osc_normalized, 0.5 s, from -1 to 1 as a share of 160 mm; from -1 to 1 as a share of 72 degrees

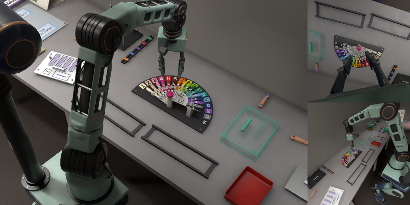R 521 105 210, 1 -1 -100, -58 81 -2, 50. Base. Camera -277 -563 1238, 47 45 -76, 69 -72 0

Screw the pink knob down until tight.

done
